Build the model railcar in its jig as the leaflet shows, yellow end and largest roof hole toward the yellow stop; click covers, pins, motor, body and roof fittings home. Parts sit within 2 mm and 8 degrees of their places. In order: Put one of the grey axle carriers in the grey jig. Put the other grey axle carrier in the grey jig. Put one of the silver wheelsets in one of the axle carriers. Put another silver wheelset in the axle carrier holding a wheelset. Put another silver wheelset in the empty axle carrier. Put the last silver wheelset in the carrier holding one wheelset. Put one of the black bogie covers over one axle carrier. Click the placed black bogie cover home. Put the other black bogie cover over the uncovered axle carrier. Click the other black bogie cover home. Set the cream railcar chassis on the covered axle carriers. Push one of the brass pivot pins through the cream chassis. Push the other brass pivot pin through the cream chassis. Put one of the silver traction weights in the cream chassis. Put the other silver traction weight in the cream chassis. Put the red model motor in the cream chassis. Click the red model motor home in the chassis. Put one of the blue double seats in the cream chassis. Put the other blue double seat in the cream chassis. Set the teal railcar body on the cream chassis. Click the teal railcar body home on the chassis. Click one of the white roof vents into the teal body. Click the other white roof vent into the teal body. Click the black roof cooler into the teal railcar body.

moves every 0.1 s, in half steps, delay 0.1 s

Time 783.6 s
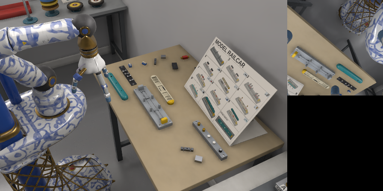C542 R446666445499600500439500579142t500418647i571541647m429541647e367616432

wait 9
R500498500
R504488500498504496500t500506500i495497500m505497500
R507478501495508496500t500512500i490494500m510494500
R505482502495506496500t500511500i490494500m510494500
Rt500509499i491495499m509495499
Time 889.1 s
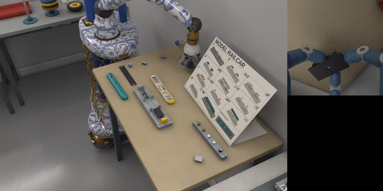C542 R553728561501600505593497538032t500475632i521512632m480512633e486625582

R430466467501562502500
R431472465501564502500
R434478463501566502500
R435482460501566502500i498498498m503497498
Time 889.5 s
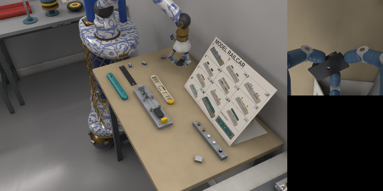C542 R539720555503600504600497494032t500475632i521512632m480512633e476614584

R437484459501566502500
R438488456500566500500
R438490454498566501500
R442492452499566503500
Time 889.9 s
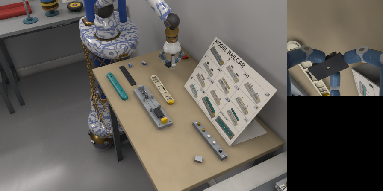C542 R526717546504600503585498448032t500475632i521511631m480512633e470609586

R446494450501566502500
R446498447501566502500
R447500445499566503500
R449502444498566501500
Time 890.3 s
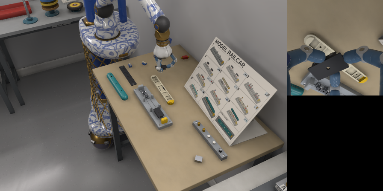C542 R514716536504600501551499414032t500475632i521511631m480512633e467607586

R452504442500566500500
R455506438500566500500
R457510437501566502500i499499500m502497498
R458512436499564503500
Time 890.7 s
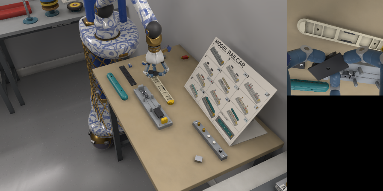C542 R504717524503600500505499400032t500475632i521511631m480512633e467609583

R462516434498564501500
R465522435498562501500
R469530442500554500500
R477532453500542500500
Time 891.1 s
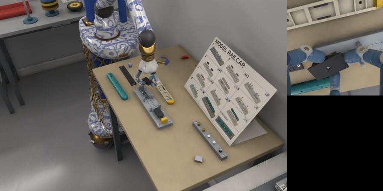C542 R495720510501600499459500409033t500474632i521511632m479511632e468616576

R486530471497526499500
R494524485497512499500
R498514496
hold
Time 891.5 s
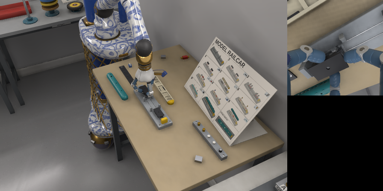C542 R492727504501600499440500420033t500474632i521511632m479511632e470622571

hold
hold
R500506500
R500510500501500497500
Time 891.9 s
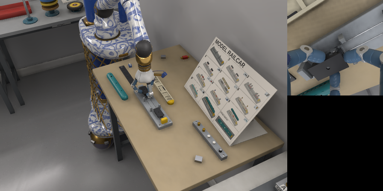C542 R492727503501600499440500420033t500474632i521511632m479511632e470622570

R500510500
R500508500
R500506500
R500504500
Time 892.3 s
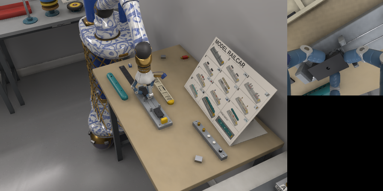C542 R492729503502600499440501420033t500474632i521511632m479511632e469623570

hold
R497500499
R497500499
hold
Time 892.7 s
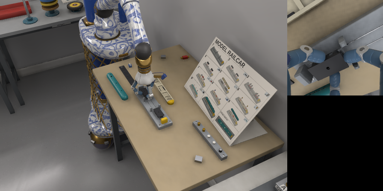C542 R492730503502600499440501420033t500474632i521511632m479511632e469623569

R500502500
R500504500
R500506500
R500506500
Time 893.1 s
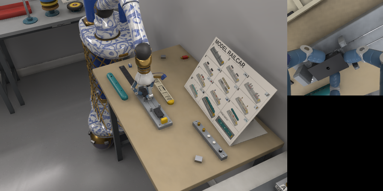C542 R492730503502600499440501420033t500474632i521511632m479511632e469624569

R500504500
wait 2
Rt500502499i499500500m501498499
Rt500500501i499500500m501500500
Rt500499500i501500500m499500500
Rt500498500i502501500m498501500
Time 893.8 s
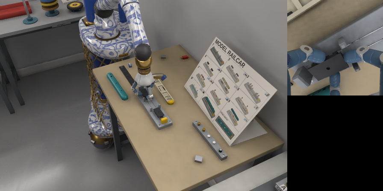C542 R492731503502600499440501420034t500474633i522511632m479512632e470624569

Rt500497500i503501500m497501500
Rm498501500
Ri502501500m498502500
Ri501502500
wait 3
R500490500
R500482500
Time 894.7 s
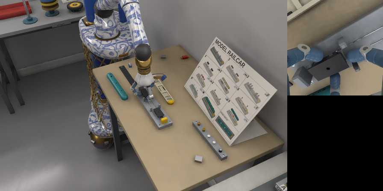C542 R492731503502600499440501420041t500471633i525514632m476514632e470624569

R500480500
R498486501t500504500i498499500m502499500
R497492504501500502500t500510500i493496500m507496500
R498496508t500513500i490495500m510494500
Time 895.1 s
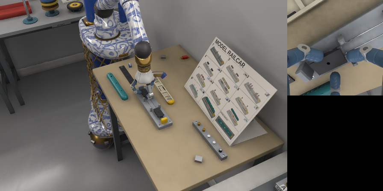C542 R492728503502600499440501420040t500472633i524514632m476514632e469623570

R499500510501500502500t500510500i490494500m510494500
R498500508503500501500t500498499i499499499m501499499
R498500508504500503500t500500498i497498498m503498498
R498500508t500502500i497498500m503498500
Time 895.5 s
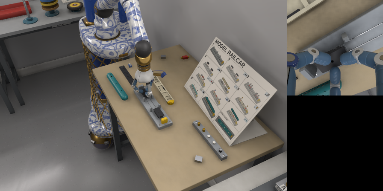C542 R491728505501600500440501420018t500483633i515508632m485508632e469622571

Rt500503501i497499501
Rt500504501i498499501m502499501
Rt500501499i498499499m502499499
Rt500501500i499499500m501500500
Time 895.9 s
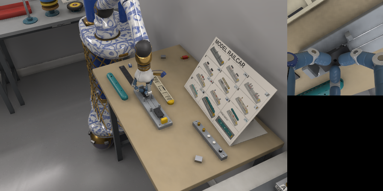C542 R491728506500600501440501420013t500485633i513507632m488507632e470622571

R500502500t500501499i498499499m502499499
R500506500t500502499i497498498m503498498
R500508500t500501501i500500501m499500501
R498508501t500500501
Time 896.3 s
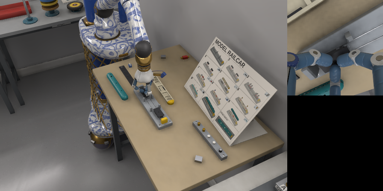C542 R491729506500600501440501420008t500487631i510506631m490506631e470622571

R498510501
R498514501
R498516501t500499502i502501502m498502502
R500518500t500498502m497502502
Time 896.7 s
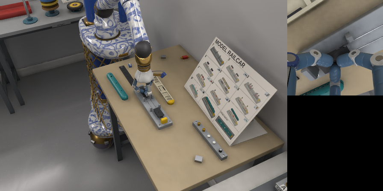C542 R491729506501600501440501420008t500487631i510506631m490506631e470622571

Ri503502503m497502503
Rt500498503
Rm496502503
Rm496503504
R497514499t500494504i506504504m493504504
R497502499i507504504
R501490502t500492504i509505504m491505504
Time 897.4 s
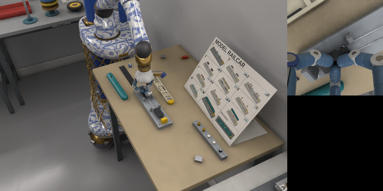C542 R491729506501600501440501420009t500487631i511506631m489506631e470622570

R517482511497500499500t500486504i513508503m487508503
R538480520492502498500t500484501i514508500m487508500
R566488533488504495500t500487499i511506499m489506499
R585500543485504492500t500494498i506503499m494503499
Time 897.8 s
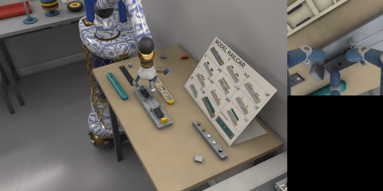C542 R496726509501600497439499421042t500471635i525515634m475515634e471620574

R585512543485504492500i502501500m498501500
R572520536485504494500
R546526523491502496500
R522524511
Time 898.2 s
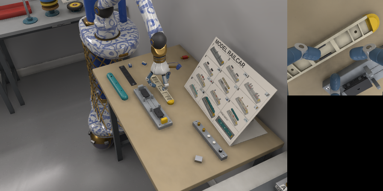C542 R513729516505599487437493423050t500467634i529517634m471517634e478618581

R506514503
hold
hold
hold
hold
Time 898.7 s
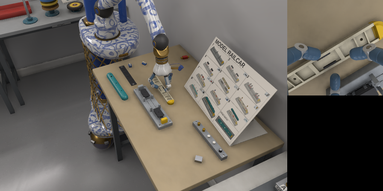C542 R514731517506599486437493423050t500467634i529517634m471517634e480619582

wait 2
R496510502
R496520502
R496522502
R498518501
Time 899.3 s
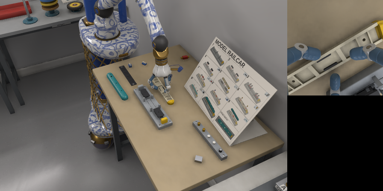C542 R514734517506599486437493423050t500467634i529517634m471517634e481620581

R498514501
R500512500t500503499i497499499m503499499
R500508500t500505499i496498499m504497499
R500504500i496498499
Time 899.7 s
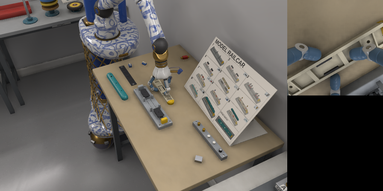C542 R514737517506599486437493423047t500469633i528516634m472516633e481621580

R500502500t500500499i498499499m502499499
Rt500502498i495497497m505498497
hold
R500500500t500505499i494497498m506496498
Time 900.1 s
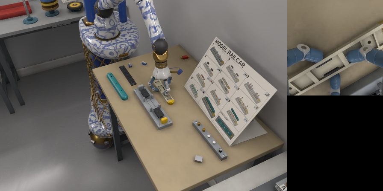C542 R514738517506599486437493423040t500471632i523513632m476514632e482622580

Rt500505499i497498499m505496498
hold
hold
R498480496t500503499i499499500m503497498
R494460489
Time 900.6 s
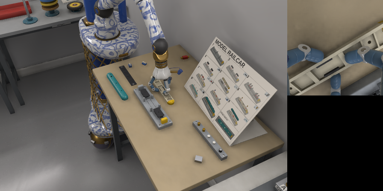C542 R514737517506599486437493423038t500472632i521513631m476515632e482622580

R484438466498498501500t500504499m503496498
R473428437
R462440409500496500500t500504498m504496498
R453462393500496500500i498499499m504495498
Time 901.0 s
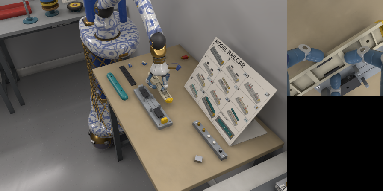C542 R510725508506599485438492422037t500472633i521512631m476515632e478619580

R454486395500496500500t500505497m505495497
R462500414500496500500
R476510443
R486514466m505494497
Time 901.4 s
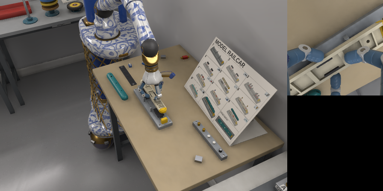C542 R501722488506599487440493420037t500472633i521512631m476515633e472627568

R495510487
hold
hold
hold
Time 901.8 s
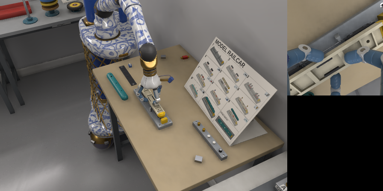C542 R500724485506599486440493420037t500472633i521512631m476515633e471631565

R500500500494498497500
R498504501490498494500
R497506504493500495500
R498506501
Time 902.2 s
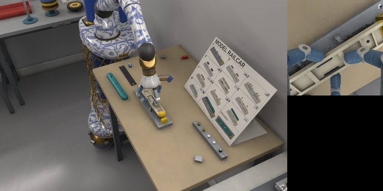C542 R500725485509598482440491420037t500472633i521512631m476515633e470629566

R500506500
R500506500
R500506500i499500499m504494497
R500506500
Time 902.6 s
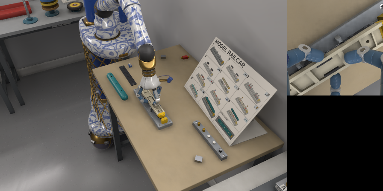C542 R500727485510598481440491420037t500472633i521512631m476515632e470628566

hold
R498502501
hold
hold
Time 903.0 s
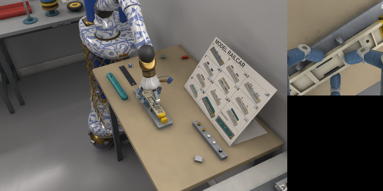C542 R500727485510598481440491420037t500472632i521513631m476514632e470629566

R499502498t500504498i499500500m503495498
Rt500501499i499500500m501498499
Rt500499500i501500500m499500500
Rt500499500i502501500m499501500
R498500501t500498500i503501500m498502500
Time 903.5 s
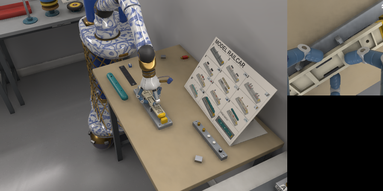C542 R500728485510598481440491420038t500471632i520513631m476514632e470629566

Rt500497500i503502500m497502500
Rt500497500i503502500
Ri502501500
Ri503501501
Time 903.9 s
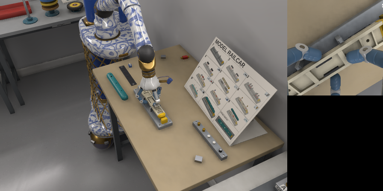C542 R499728485509598481440491420045t500468632i524514631m473516632e470629566

Rt500501500
Rt500501500i502501501
R500496500i502501501
R500484500
R501468502t500502500i498499500m502498500
R496448509t500508500i493496500m507495500
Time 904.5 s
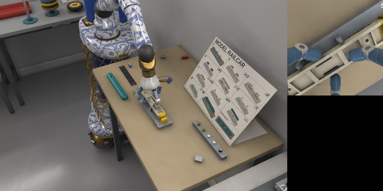C542 R500726485510598481440491420048t500468632i527516632m472517632e470629566

R491436521t500511500i490494500m510494500
R484448534t500510500i491494500m510494500
R480470543t500504500i496497500m504498500
R485492535t500502500i497498500m503498500
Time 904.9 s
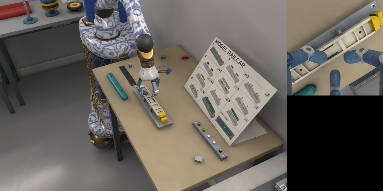C542 R498715489510598481440490420027t500478632i519511633m481511633e468620571

R491504521t500502500m502499500
R496508509t500498500i499500500m501499500
Rt500501499i496498498m504498498
Rt500502500i499500500m501500500
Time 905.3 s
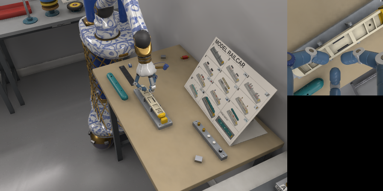C542 R496715495510598481440490420022t500480632i516509632m484509633e467616575

Rt500502499i498499499m502499499
Rt500503499i496498498m504498498
R500500500t500500501i501501501m499500501
Rt500500501m498501501 B500499500
